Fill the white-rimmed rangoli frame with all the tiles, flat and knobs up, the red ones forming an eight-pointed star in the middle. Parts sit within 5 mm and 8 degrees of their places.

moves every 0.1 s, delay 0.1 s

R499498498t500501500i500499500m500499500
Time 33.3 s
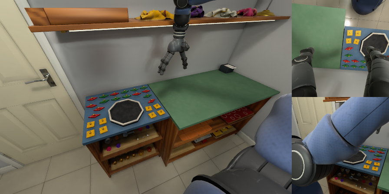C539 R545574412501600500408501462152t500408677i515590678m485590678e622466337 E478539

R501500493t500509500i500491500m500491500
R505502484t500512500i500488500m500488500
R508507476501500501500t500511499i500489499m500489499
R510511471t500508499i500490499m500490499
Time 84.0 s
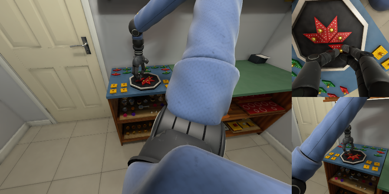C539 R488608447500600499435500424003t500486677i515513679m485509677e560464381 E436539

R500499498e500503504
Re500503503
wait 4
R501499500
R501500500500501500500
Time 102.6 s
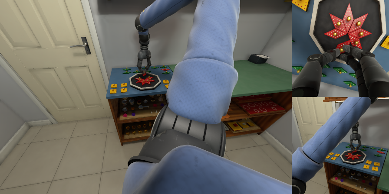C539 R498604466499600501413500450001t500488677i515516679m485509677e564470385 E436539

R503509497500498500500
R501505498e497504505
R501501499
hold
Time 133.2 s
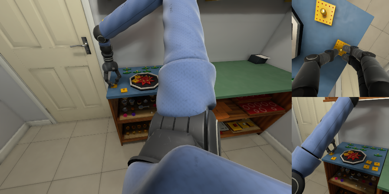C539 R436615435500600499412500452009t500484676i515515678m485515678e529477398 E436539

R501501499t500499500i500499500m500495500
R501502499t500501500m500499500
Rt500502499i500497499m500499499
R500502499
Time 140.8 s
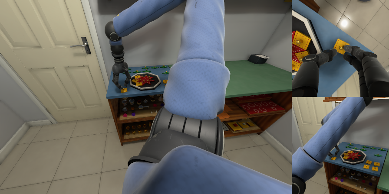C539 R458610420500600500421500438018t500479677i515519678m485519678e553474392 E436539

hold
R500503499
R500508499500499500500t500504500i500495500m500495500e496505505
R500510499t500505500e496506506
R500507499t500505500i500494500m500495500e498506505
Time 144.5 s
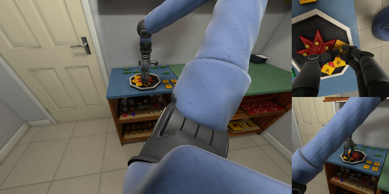C539 R500609431500600500482500402003t500486677i515513679m485509677e580467375 E436539

hold
hold
hold
R500499499500501500500
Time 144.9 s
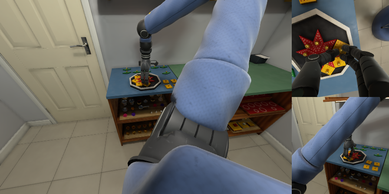C539 R500609431500600500482500402003t500486677i515513679m485509677e579467375 E436539

R500499500500503500500
hold
R500500499
R501502499
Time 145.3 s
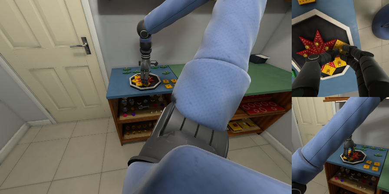C539 R500609432500600499479500402003t500486677i515513679m485509677e579467375 E436539

R501504499
R500504499
R500503499
R501502499
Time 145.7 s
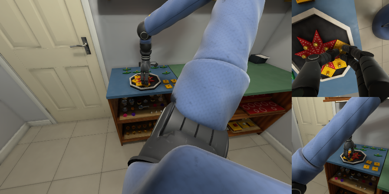C539 R500611432500600499479500402003t500486677i515513679m485509677e579468376 E436539

R501501499
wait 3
Rt500502499i500498499
R500498499t500501500i500500501
R500497499t500498500i500502500m500502500
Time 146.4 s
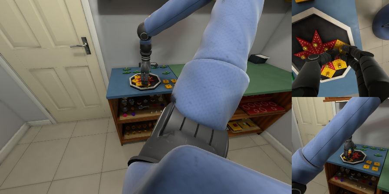C539 R500612432500600499479499402003t500485677i515513679m485509677e579469377 E436539

R500496499t500499500i500501500m500501500
R500492499t500498500i500502500m500502500
R501488499t500497500i500503500m500503500
R504485499t500495499i500506499m500508500
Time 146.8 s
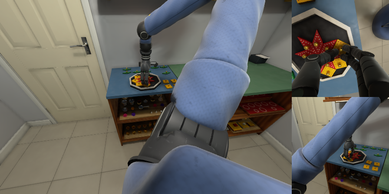C539 R500610432500600499479500402007t500484677i515515679m485510677e579468376 E436539

R509485499501499500500t500496500m500508501
R518489498500498500500i500503499
R528493498500498500500t500499500
R538496499500497500500m500502500e517494482
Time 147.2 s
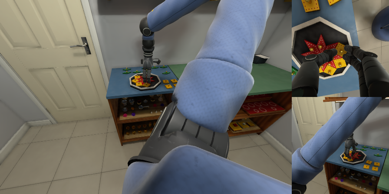C539 R506605432500600500481500402017t500479677i515520678m485518678e582465372 E436539

R545498498500497500500e518494480
R550498498500497500500e520494478
R553499498e522498478
R550500499501498500500e530510483
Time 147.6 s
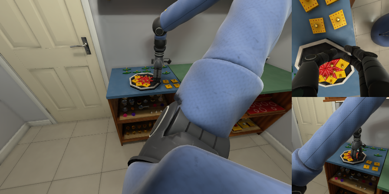C539 R525605432499600500485500401018t500479677i515520678m485520678e590462362 E436539

R544503498500497499500e530516489
R534508499500497499500
R524511499
R513509499500499499500
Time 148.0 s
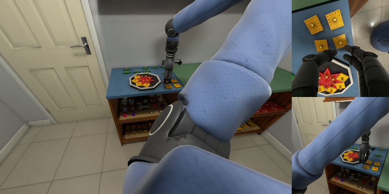C539 R541608432499600500488500401018t500479677i515520678m485520678e601465355 E436539

R506505499
R502501499
R501499499
hold
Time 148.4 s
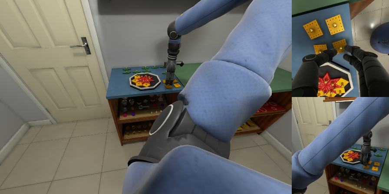C539 R544610431500600500489499401018t500479677i515520678m485520678e602466355 E436539

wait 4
R499499500
hold
hold
hold
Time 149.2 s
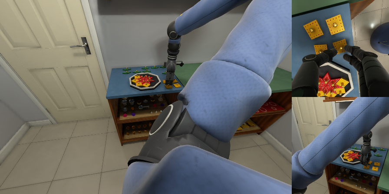C539 R544610432500600500489500401018t500479677i515520678m485520678e602466355 E436539

R499504499
R499508500t500504500i500496500m500496500
R500510500t500505500i500495500
R500508500t500505500i500495500m500495500
R500504499t500505500i500495500m500495500
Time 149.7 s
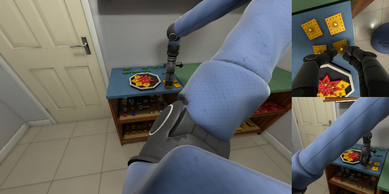C539 R544613432500600499489499401013t500482677i515517678m485517678e602468357 E436539

R500501499t500505500i500495500m500495500
R500500499t500502500i500495500m500495500
R500501499t500499500i500500499m500495500
R500502499i500500499m500495500
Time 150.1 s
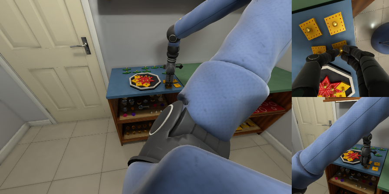C539 R544615432500600500489500401004t500486677i515514679m485512678e602469358 E436539

R500503499t500504499i500497499m500499500
Rt500504499i500495499m500500499
hold
hold
R500496499i500496499
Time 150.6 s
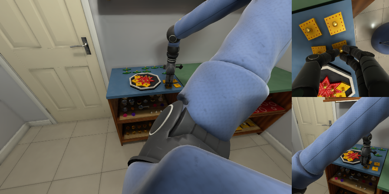C539 R544615432500600500489500401002t500486676i515513678m485509677e602469358 E436539

R499489499
R496479500
R491473500500501500500
R483475503500502500500
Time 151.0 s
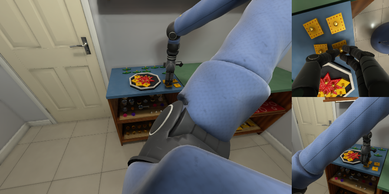C539 R543610432500600500489500401002t500486677i515514678m485509677e602467356 E436539

R475481506500503500500
R465488509500503500500
R458493511500503500500
R456497511500503500500
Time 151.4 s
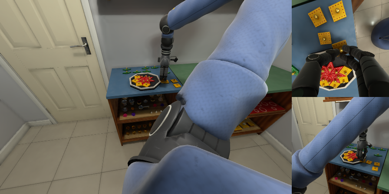C539 R531603436500600500485500401002t500486677i515514678m485509677e597465359 E436539

R459498510500503500500
R468501508500503501500
R478505505500503501500
R488509502
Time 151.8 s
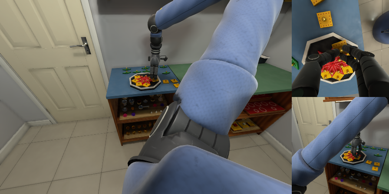C539 R516604440500600499480500402002t500486677i515514678m485509677e589468369 E436539

R494511500
R498508499
R500504499
R501501499
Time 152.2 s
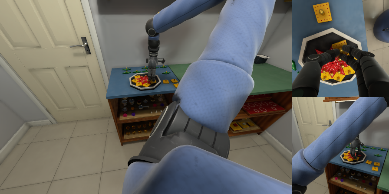C539 R513608440500600500480500402002t500486677i515514678m485509677e587471373 E436539

R501500499
hold
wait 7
R501498498
hold
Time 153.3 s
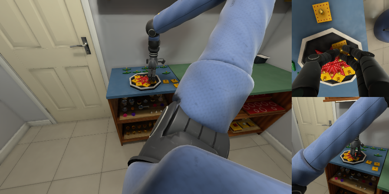C539 R514609441500600500480500402002t500486677i515514678m485509677e588472374 E436539

hold
hold
R500499499500502500500
R501500498500503500500
R501502498
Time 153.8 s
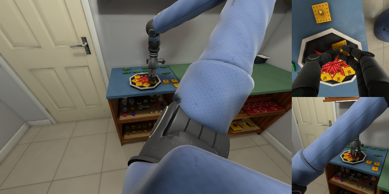C539 R514609440500600500478500403002t500486677i515514678m485509677e588472374 E436539

R501504499
R500504499
R499503499
R499502499
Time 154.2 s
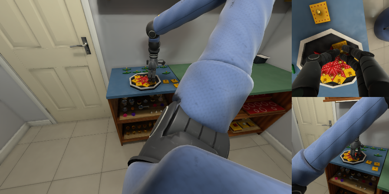C539 R514611440500600499477499403001t500487676i515513678m485509677e588473374 E436539

R500502500
hold
hold
hold
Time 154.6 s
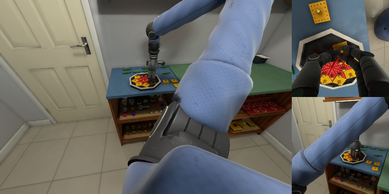C539 R514612441500600500477500403001t500487676i515513678m485509677e588474375 E436539

Ri500498499
Rt500501500i500499500
Rt500499500i500501500m500501500
Rt500497500i500502500m500503500
Rt500496500i500504500m500504500
Rt500496500i500504500m500504500
Ri500504500
Rt500497500
R500498498i500503500
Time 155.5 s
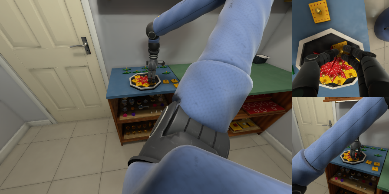C539 R514612441500600500477500403009t500483676i515517678m485513677e588474375 E436539

R500497498
R500496499t500496500i500503500m500505500
R500492499t500497500i500501500
R501488499m500505501
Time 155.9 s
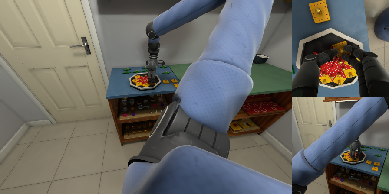C539 R513611440500600500477500403015t500480676i515520678m485515677e588474375 E436539

R504484498500502500500t500500501
R508485498500505500500
R516489497500508500500
R525493497500510500500
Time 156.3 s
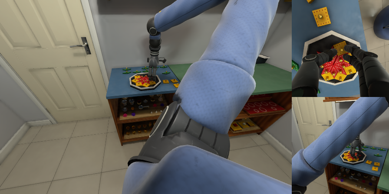C539 R516606440500600500472500404018t500479677i515520678m485519678e589471372 E436539

R534495496500511500500
R540497495500511500500e518497482
R545498495500512500500
R548498495500512499500
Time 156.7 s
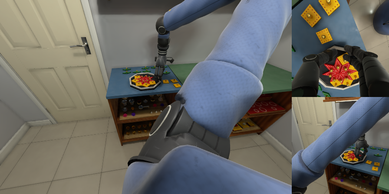C539 R530605439499600500457500410018t500479677i515520678m485519678e596470364 E436539

R549499495500512499500
R548499495500512500500
R544500495500512500500
R539503495500512499500
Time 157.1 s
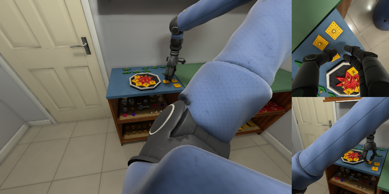C539 R551605437499600500442499419018t500479677i515520678m485519678e605469354 E436539

R530508496500511499500
R521511497500509499500
R512509498500506499500
R506505499500503499500
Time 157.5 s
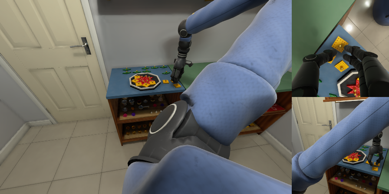C539 R562609436500600500431499428018t500479677i515520678m485519678e611470349 E436539

R502501499
hold
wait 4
R499499499
R498499500
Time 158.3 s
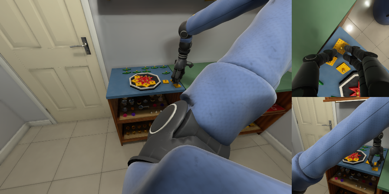C539 R563610436500600500429500429018t500479677i515520678m485519678e611471350 E436539

hold
hold
hold
R500504499500501500500
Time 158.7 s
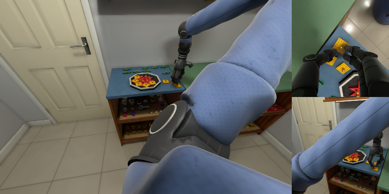C539 R563610436500600500429500429018t500479677i515520678m485519678e611471350 E436539

R500508499t500505500i500497500m500496500
R499510499t500506500i500496500m500495500
R499508499t500506500i500496500m500495500
Rt500506500i500496500m500495500
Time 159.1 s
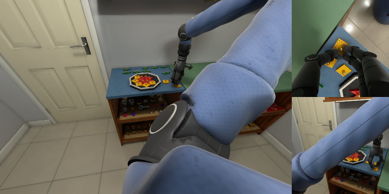C539 R563614436500600499429500430010t500484677i515517678m485515678e611473351 E436539

R500501499t500506500i500496500m500495500
R500501499t500501500i500499500m500495500
R500502499i500501500m500495500
R499503499t500504498i500498499m500499499
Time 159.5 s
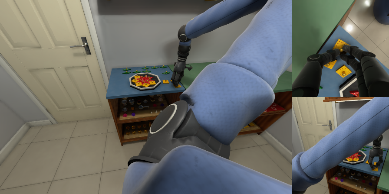C539 R563615436500600500429500430003t500487677i515516678m485509678e611474352 E436539

Rt500505498i500496499m500500499
R499502499
Rt500504499
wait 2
R499496498
R499489499500501501500
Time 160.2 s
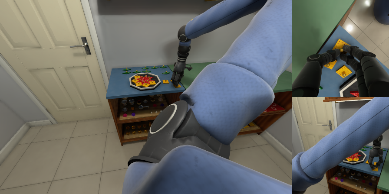C539 R563615437500600500429500430002t500488677i515516678m485509677e611474353 E436539

R496479500501504501500
R493473502500507500500
R486475505500512500500
R478482510500515500500
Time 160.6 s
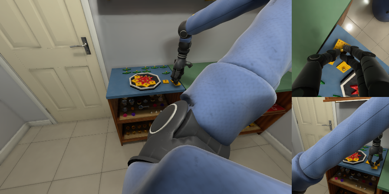C539 R561608437500600500425500434002t500489677i515517679m485509677e611471350 E436539

R470489514500517500500
R464493517499519500500
R459496519499519500500
R457498519500519500500
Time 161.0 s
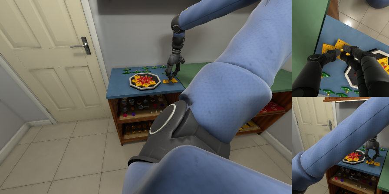C539 R550603442500600500411500454002t500489677i515517679m485509677e607473357 E436539

R457499519500519500500
R458498519500519500500
R461498518500518500500
R465499516501518500500
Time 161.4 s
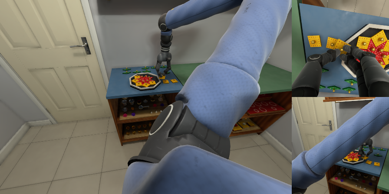C539 R532603451500600499402500481002t500489677i515517679m485509677e599479371 E436539

R473502511501517501500
R482505507500514501500
R490508504500510501500
R495511502501506500500
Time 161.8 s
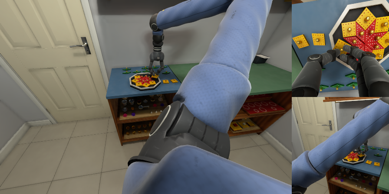C539 R520604456500600499400500505002t500489677i515517679m485509677e594486380 E436539

R499509500
R500505498
R500501498
hold
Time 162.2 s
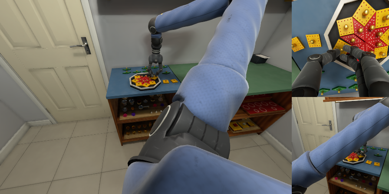C539 R519609457500600500401500510002t500489677i515517679m485509677e593489382 E436539

hold
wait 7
R501498498
hold
hold
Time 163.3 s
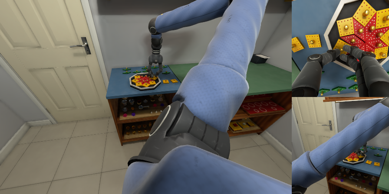C539 R519609457500600500401500510002t500489677i515517679m485509677e594489382 E436539

hold
R501498498500503500500
R501498498500505500500
R501499498
R501500498
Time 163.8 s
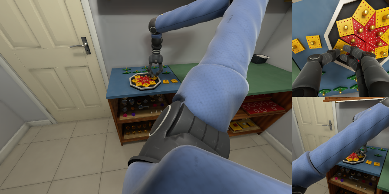C539 R519609457500600500401500514002t500489677i515517679m485509677e594489382 E436539

R501502499
R500504499
R500504499
R500503498
